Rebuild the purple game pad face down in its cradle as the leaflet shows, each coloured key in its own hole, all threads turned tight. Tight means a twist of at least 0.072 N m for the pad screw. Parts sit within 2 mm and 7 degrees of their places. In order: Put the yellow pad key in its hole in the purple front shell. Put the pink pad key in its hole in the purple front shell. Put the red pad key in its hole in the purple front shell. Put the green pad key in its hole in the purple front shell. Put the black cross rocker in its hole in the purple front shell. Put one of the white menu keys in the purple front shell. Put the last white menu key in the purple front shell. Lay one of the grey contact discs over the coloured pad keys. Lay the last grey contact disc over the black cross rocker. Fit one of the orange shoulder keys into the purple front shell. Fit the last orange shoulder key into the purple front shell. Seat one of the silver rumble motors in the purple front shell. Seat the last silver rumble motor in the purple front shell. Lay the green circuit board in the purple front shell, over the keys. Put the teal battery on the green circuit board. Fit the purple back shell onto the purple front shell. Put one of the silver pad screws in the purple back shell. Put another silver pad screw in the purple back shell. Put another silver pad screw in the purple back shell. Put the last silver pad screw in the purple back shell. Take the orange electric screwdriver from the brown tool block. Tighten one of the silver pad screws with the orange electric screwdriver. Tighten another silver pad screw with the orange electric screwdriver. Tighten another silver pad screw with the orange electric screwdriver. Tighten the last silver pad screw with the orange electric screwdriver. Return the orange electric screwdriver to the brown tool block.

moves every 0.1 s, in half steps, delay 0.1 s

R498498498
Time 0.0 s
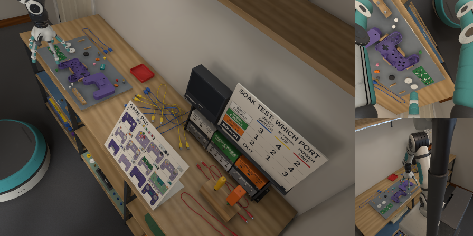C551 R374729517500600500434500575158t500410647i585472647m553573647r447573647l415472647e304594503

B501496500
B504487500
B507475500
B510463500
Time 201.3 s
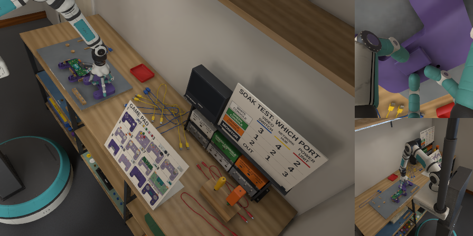C551 R434786529500600500580500560033t500476632i606466635m514520633r486520633l395466636e386637502

R500496498i494502504l501500501
R500488498i496501503l504501503
R498476498
R496460500i497501502l501500501
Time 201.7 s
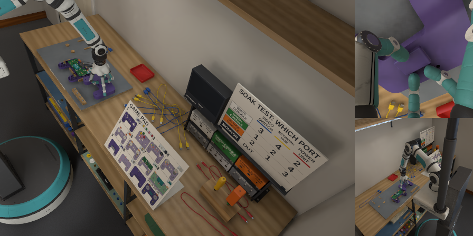C551 R434784529500600500580500560032t500476633i600467639m514520632r486519633l397466637e386636502

R492446504i499501501m500497499l501500500
R474450515
R453460529498498500500i499500500l500500499
R441474536498496502500i500500499l503501502
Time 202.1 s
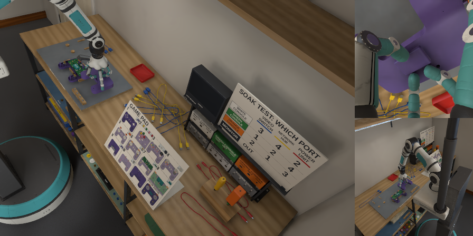C551 R428773533500600500579500561032t500475633i599468640m514519633r486519633l399467638e379626502

R437486540
R435494540i499500500l504501503
R435496538500498502500
R435498538
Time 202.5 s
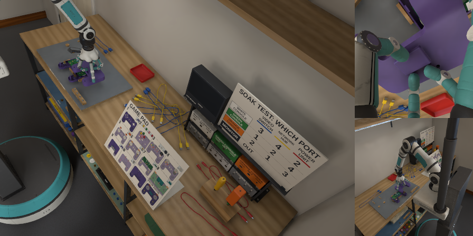C551 R415772541499600499579501562032t500475633i598468640m514519633r486519633l402468641e374623507

R435498538500498502500
R437498538
R441498536498498502500
R449498531
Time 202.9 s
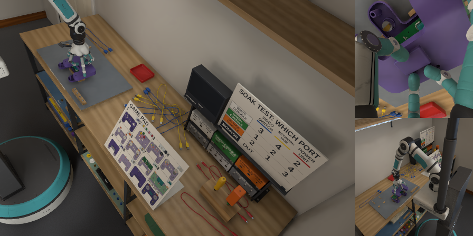C551 R400772551498600498577503563032t500475633i597468640m514519633r486519633l403468641e365621514

R457498525
R470498517
R480498509
R490502504
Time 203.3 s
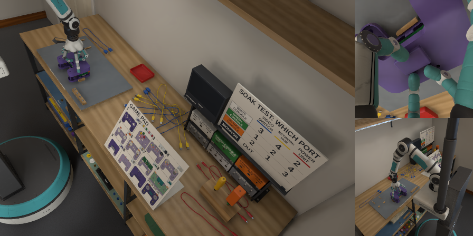C551 R392772556498600497577503563032t500475633i597468640m514519633r486519633l403468641e361621517

R496506500
R500504498500500502500
R500502498m501497499r499498499
R500500496
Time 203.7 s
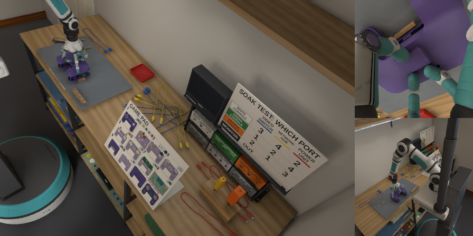C551 R392773556497600497577504563032t500475633i597468640m514519633r486519633l403468641e361622518

hold
hold
hold
R500506498
R500514496
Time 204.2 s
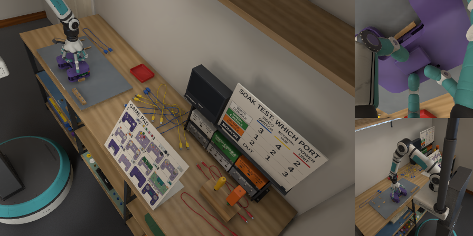C551 R392773556497600497577504563033t500475633i597468640m514519633r486519633l403468641e362623518

R500518496
R500518498
R500518498502500500500
R500516498
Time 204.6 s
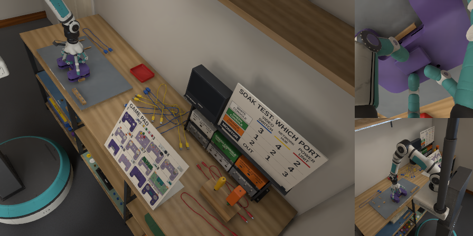C551 R392777556497600497577504563033t500475633i597468640m514519633r486519633l403468641e363625520

R500510498
R498506498
hold
hold
